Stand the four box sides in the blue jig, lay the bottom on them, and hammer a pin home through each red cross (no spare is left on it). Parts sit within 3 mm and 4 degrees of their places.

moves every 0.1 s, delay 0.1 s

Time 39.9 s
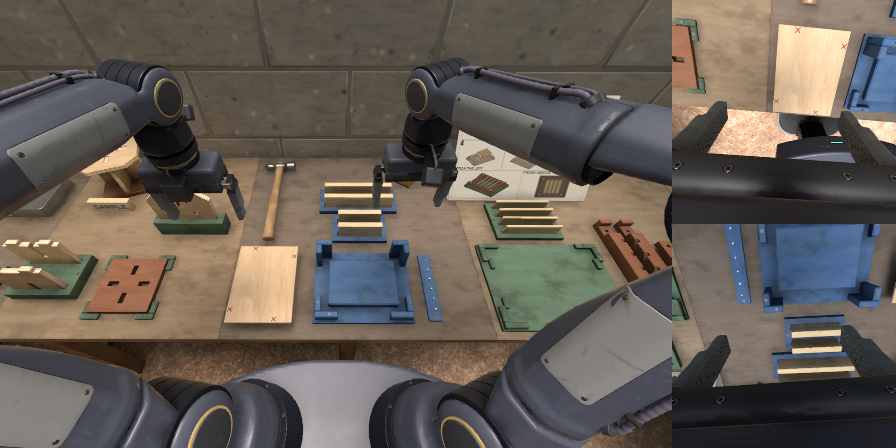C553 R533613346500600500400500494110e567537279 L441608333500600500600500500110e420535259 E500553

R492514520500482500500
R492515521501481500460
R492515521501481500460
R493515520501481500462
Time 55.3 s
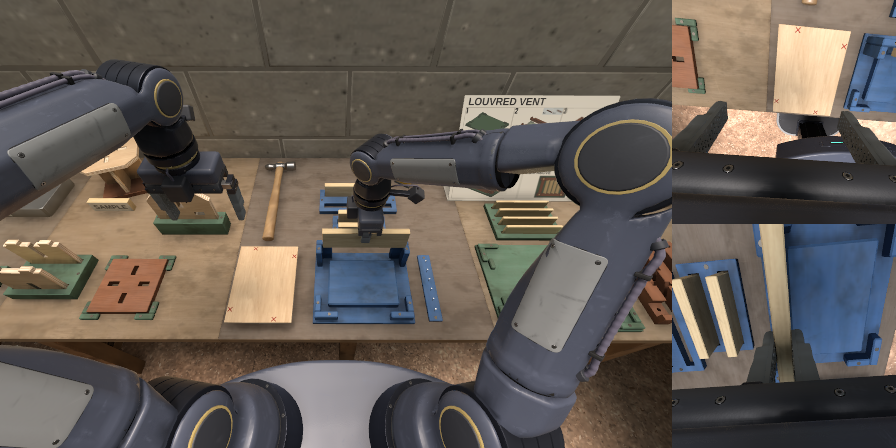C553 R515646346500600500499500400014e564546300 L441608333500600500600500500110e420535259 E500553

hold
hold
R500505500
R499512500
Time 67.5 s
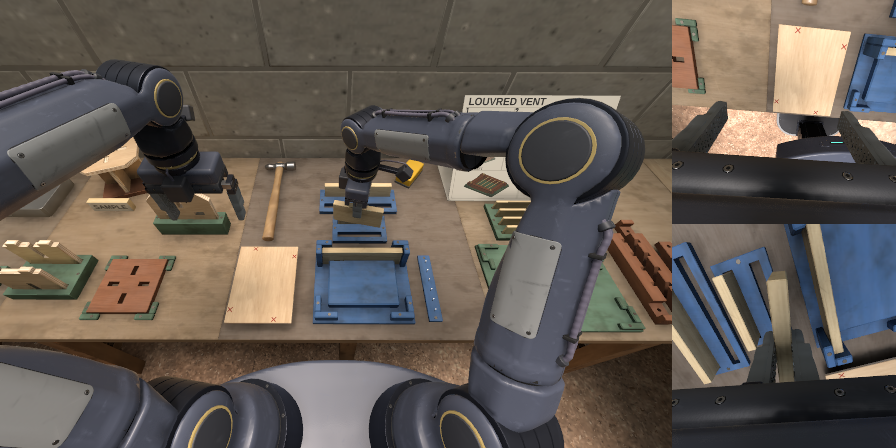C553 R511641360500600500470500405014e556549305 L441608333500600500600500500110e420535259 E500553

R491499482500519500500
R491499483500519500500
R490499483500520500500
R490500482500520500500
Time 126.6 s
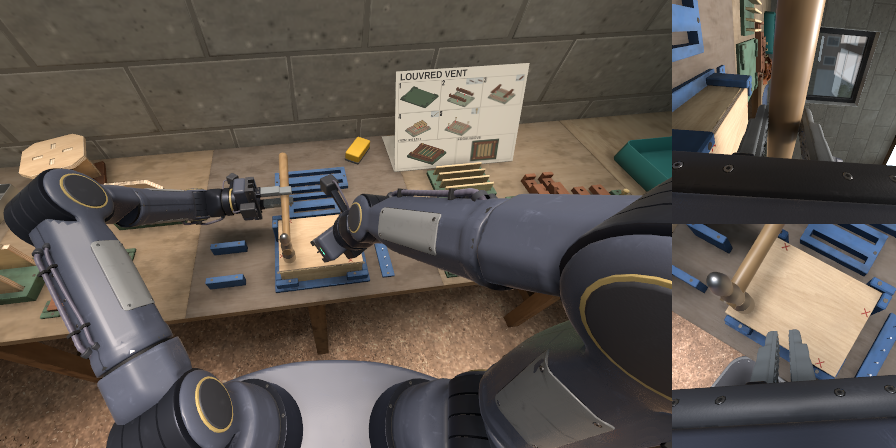C553 R498636337464585540574500567009e545531264 L471640375599500513500400499028e402582316 E500553

R553518505 L501498498
R554518505
R553519505
R547522505
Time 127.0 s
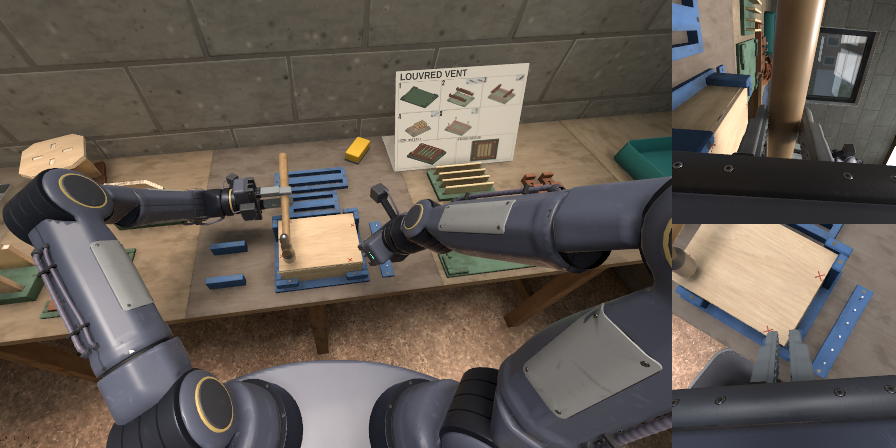C553 R520644339464585540574500567009e561533271 L471640375599500513500400499028e402582316 E500553

R539525504
R529527503
R518528501500499500500
R509528499
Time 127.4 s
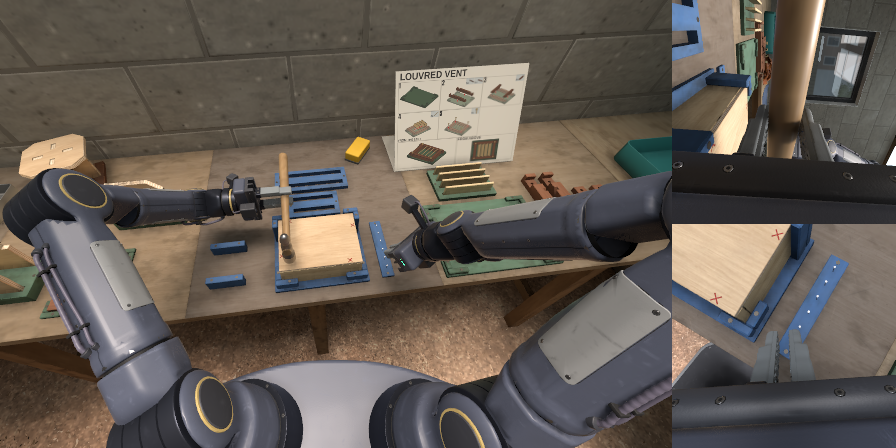C553 R532655341464585539574500568009e574539281 L471640375599500513500400499028e402582316 E500553

R505528499
R504526499
R502524499
R501516499
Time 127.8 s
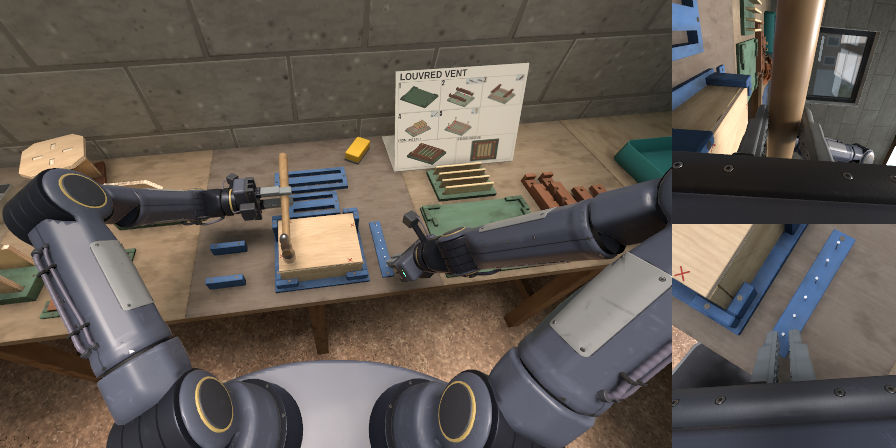C553 R533666341464585539574500568009e589552291 L471640375599500513500400499028e402582316 E500553

R500507499
hold
hold
hold
L501499499498500500500
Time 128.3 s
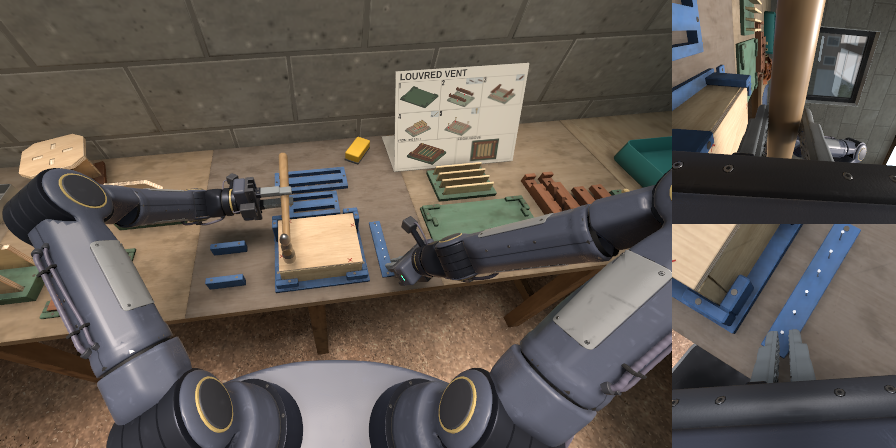C553 R533668341464585539574500568009e592554293 L471640375599500513500400499028e402582316 E500553

hold
R499499500 L500498499
hold
hold
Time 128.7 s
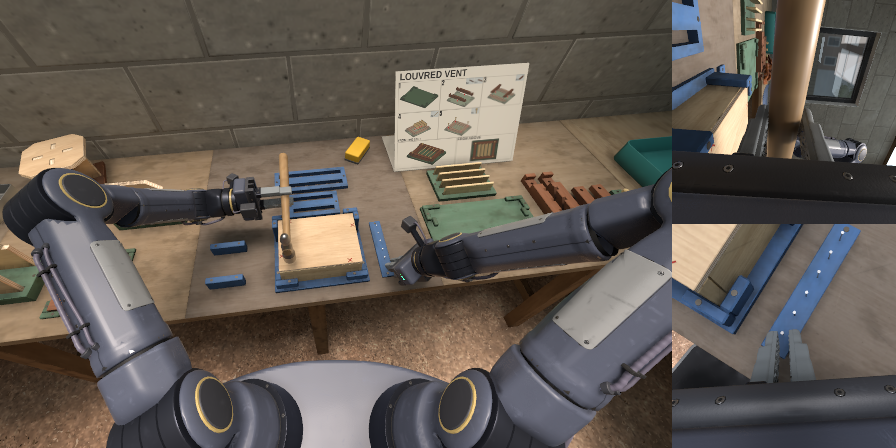C553 R533668341464585539574500568009e592554293 L471640375599500513500400500028e402582316 E500553

hold
R500506498
R499510498500501500500
R499511498
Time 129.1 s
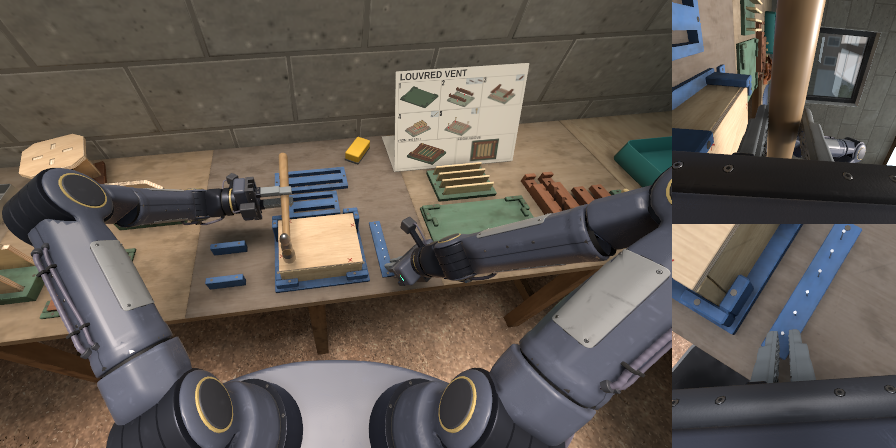C553 R533670341464585539574500567009e594557295 L471640375599500513500400500028e402582316 E500553

R499507499
hold
hold
R500500499
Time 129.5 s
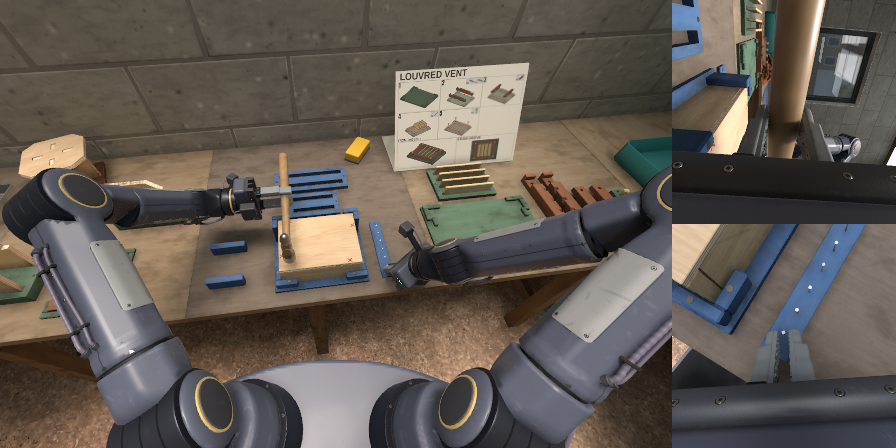C553 R533672341464585539574500567009e596560296 L471640375599500513500400500028e402582316 E500553

R500500499500500500497
hold
hold
hold
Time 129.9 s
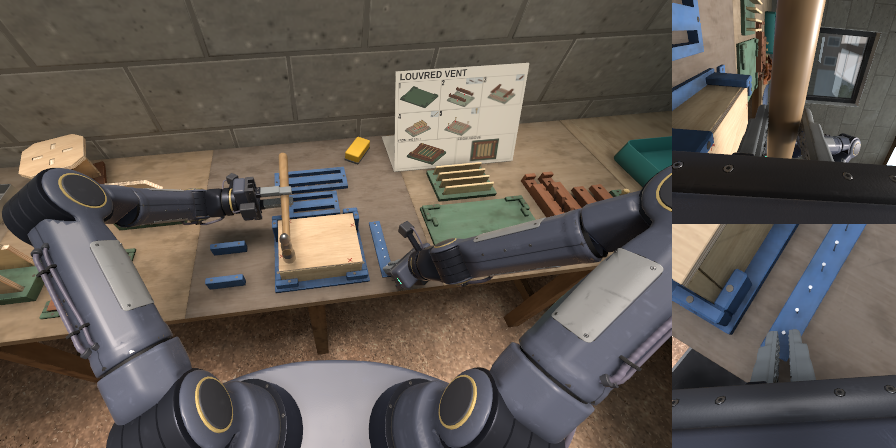C553 R533673341464585539574500567004e596560296 L471640375599500513500400500028e402582316 E500553

R500499499500500500497
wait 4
R501500499500500500507
hold
hold
hold
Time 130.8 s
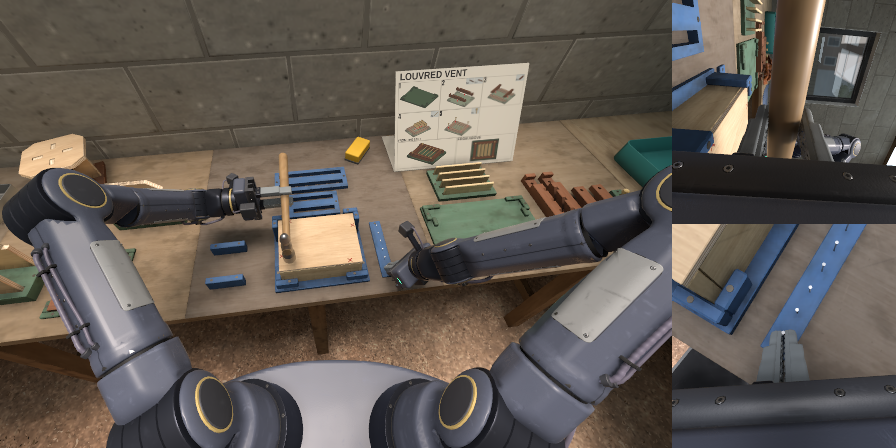C553 R533672341464585539574500567002e596560296 L471640375599500513500400500028e402582316 E500553

hold
hold
hold
R500494499 L497496493
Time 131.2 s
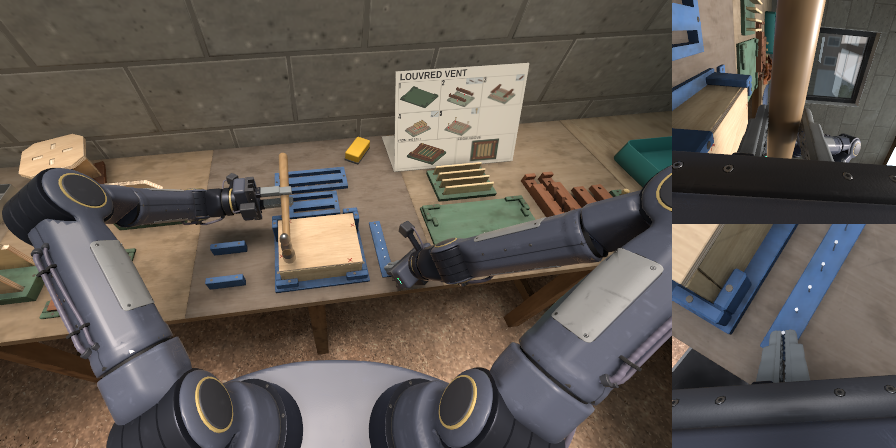C553 R533673341464585539574500567002e596560296 L471640375599500513500400500028e402582316 E500553

R500489499 L492494485
R500481498 L485490473497500499500
R500477498 L480487466
R499473499 L481487466
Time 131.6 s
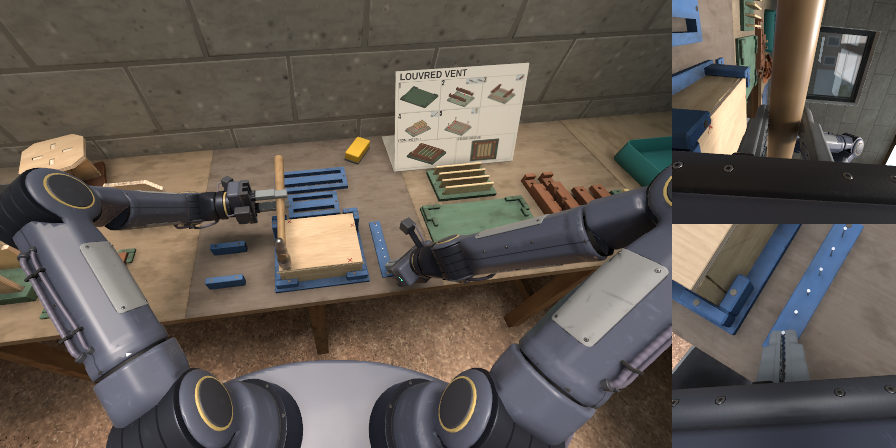C553 R533667341464585539574500567002e589551290 L467638367599500513500400501028e398576309 E500553

R499474499 L485490473498500500500
R499473500 L487491477497500499500
R497473500 L488492477
R484473499 L485496472497500499500
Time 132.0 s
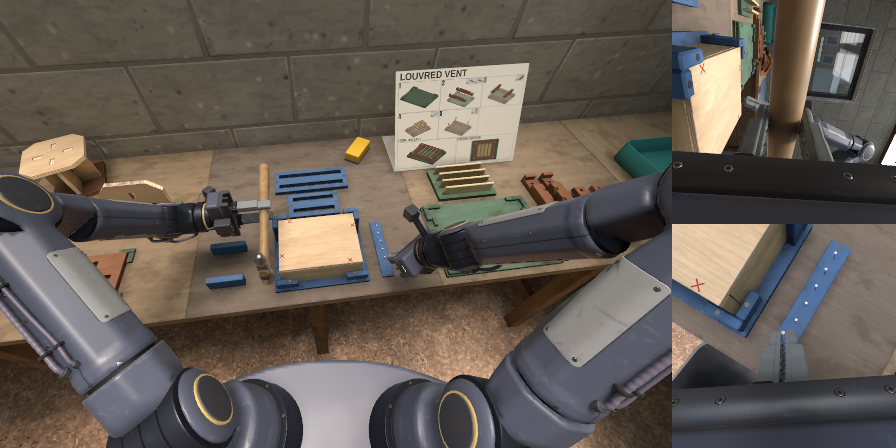C553 R532656341464585539574500567002e572538280 L460634357599500513499400502028e395570302 E500553

R469477498 L483500469
R456485498 L487508477
R449494498 L495513489498501500500
R446499499 L500510498
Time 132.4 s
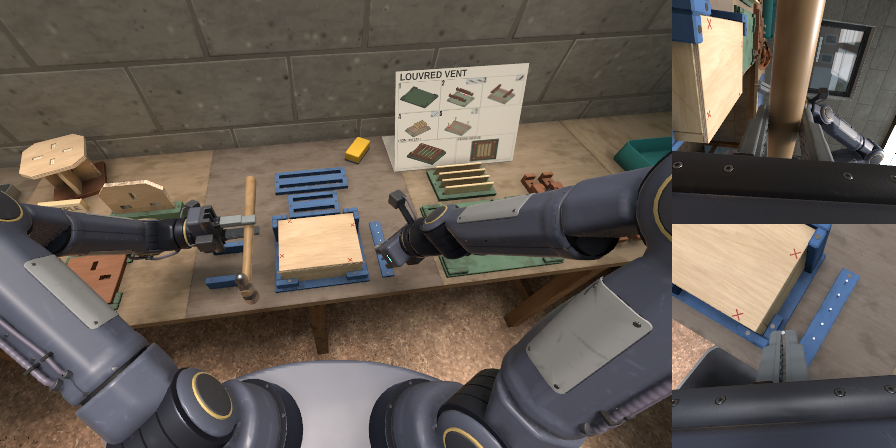C553 R519648341465585539574500567002e557534278 L455636347599500513499400503028e393570299 E500553

R446499499
R447499497 L501499499
R446499497
R447499498
